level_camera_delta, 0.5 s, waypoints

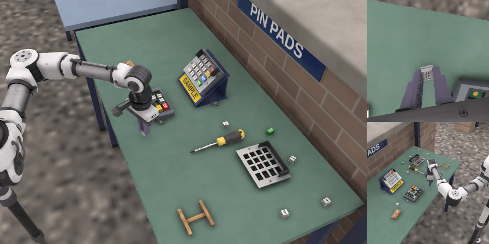R -125 861 761, 1 100 0, -72 1 70, 17. Base. Camera 913, 1 73 68, 100 -1 0

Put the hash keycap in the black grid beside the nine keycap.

R496485541500396500494 B500500500
